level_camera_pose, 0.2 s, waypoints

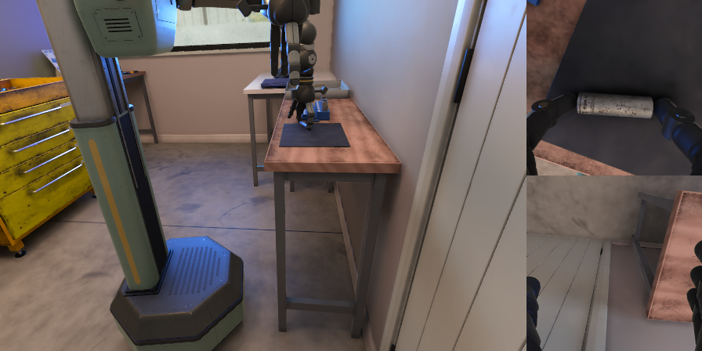R 49 65 604, 0 100 0, -5 0 100, 126, tips 0 -75 145, 23 74 147, 0 74 147, -23 74 147. L 147 307 1072, 0 100 0, 30 1 -95, 65, tips 0 43 145, 23 -99 133, 0 -40 147, -23 -98 133. Base. Camera 1128, -2 44 90, 100 5 0
R512516401500600500495500600126t500500500i500500500m500500500r500500500 L537577518500600500530501405065t500500500i500500500m500500500r500500500 B500500500

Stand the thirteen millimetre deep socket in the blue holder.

L537577518500600501530501405072t500502500i500498498m500495500r500496496
